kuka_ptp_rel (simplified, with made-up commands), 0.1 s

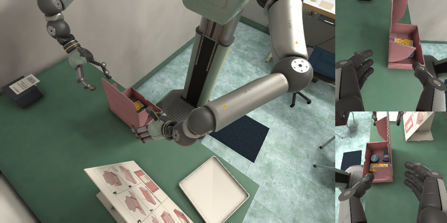R joints 72 44 -75 74 -66 27 122, 618 -157 986, 1 72 -70, 100 -2 0, 68, tips 0 -48 145, 23 37 146, 0 38 146, -23 37 146. L joints 74 38 -88 69 -54 34 123, 620 109 940, -4 -74 -67, -100 5 1, 88, tips 0 58 145, 23 -48 147, 0 -48 147, -23 -48 146. Torso joints 795. Base. Camera 867 364 1577, -46 -30 -84, -63 78 7

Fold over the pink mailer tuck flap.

R: PTP_REL {A1 1.84, A2 0.44, A3 0.67, A4 1.08, A5 -2.03, A6 -0.41, A7 1.11}
R: GRIP(65.4)
L: PTP_REL {A1 0.20, A2 -1.01, A3 -1.79, A4 -3.15, A5 -0.89, A6 3.33, A7 -2.83}
L: GRIP(110.4)
L: SET_thumb({thumb_x 0.0, thumb_y 2.3, thumb_z 0.0})
L: SET_index({index_x 0.0, index_y -2.7, index_z 0.1})
L: SET_middle({middle_x 0.0, middle_y -3.6, middle_z 0.1})
L: SET_ring({ring_x 0.0, ring_y -3.5, ring_z 0.1})
